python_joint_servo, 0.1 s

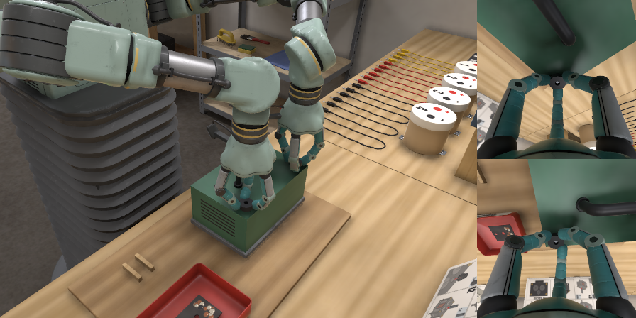R joints 109 9 -119 78 -89 84 161, 553 -33 139, -1 0 -100, 57 82 -1, 19, tips 0 -18 146, 16 2 144, -8 17 145. L joints 106 25 -113 87 -101 89 -160, 554 136 138, 0 0 -100, -98 18 0, 21, tips 0 19 146, 11 -13 146, -17 -7 146. Torso joints 333. Base. Camera 869 -458 632, -50 63 -60, 77 63 2
right.servo_j([1.896, 0.161, -2.071, 1.363, -1.562, 1.459, 2.805])
right.gripper.move(0.019)
right.move_thumb(0.000, -0.018, 0.146)
right.move_index(0.016, 0.002, 0.144)
right.move_middle(-0.008, 0.017, 0.145)
left.servo_j([1.854, 0.435, -1.978, 1.510, -1.755, 1.556, -2.795])
left.gripper.move(0.021)
left.move_thumb(0.000, 0.019, 0.146)
left.move_index(0.011, -0.013, 0.146)
left.move_middle(-0.017, -0.007, 0.146)
torso.move(0.333)
base.move(0.000, 0.000, 0.000)

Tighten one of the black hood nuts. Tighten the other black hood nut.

right.servo_j([1.896, 0.166, -2.070, 1.364, -1.566, 1.455, 2.893])
right.gripper.move(0.004)
right.move_thumb(0.000, -0.001, 0.137)
right.move_index(-0.009, 0.004, 0.132)
right.move_middle(0.001, -0.011, 0.133)
left.servo_j([1.858, 0.431, -1.985, 1.509, -1.752, 1.559, -2.865])
left.gripper.move(0.006)
left.move_thumb(0.000, 0.002, 0.137)
left.move_index(-0.003, 0.007, 0.134)
left.move_middle(0.007, 0.004, 0.132)
